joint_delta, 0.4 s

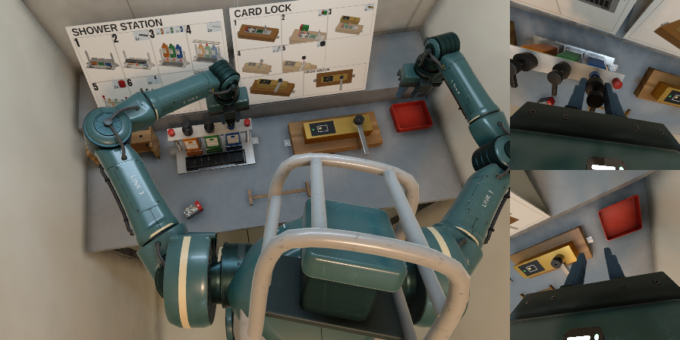R joints 84 44 -83 61 -95 90 17, 581 -357 190, 1 0 -100, 0 -100 0, 34. L joints 103 34 -115 90 -78 72 62, 506 172 179, 1 -1 -100, 18 -98 1, 31. Torso joints 444. Base. Camera 8 100 1089, 35 0 -94, 0 -100 0

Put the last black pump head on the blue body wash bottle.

L481497493495485481503484 B500500500
